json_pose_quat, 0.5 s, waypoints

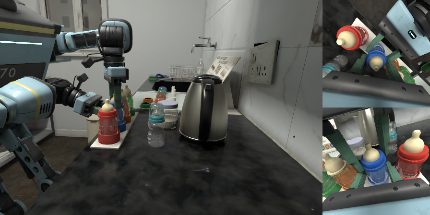R 534 -9 66, 91 20 -35, 21 -98 0, 55. L 537 -8 107, 1 0 -100, -67 74 -1, 56. Base. Camera 856 -582 276, -25 93 -27, 96 27 3
{"right": {"position": [0.534, -0.009, 0.066], "rotation": [0.061, -0.818, -0.087, -0.566], "gripper": 0.055}, "left": {"position": [0.537, -0.008, 0.107], "rotation": [0.002, -0.361, 0.933, -0.003], "gripper": 0.056}, "base": [0.000, 0.000, 0.000]}

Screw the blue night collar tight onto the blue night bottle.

{"right": {"position": [0.533, -0.009, 0.066], "rotation": [0.062, -0.815, -0.088, -0.569], "gripper": 0.045}, "left": {"position": [0.537, -0.008, 0.105], "rotation": [0.007, 0.184, 0.983, -0.004], "gripper": 0.045}}
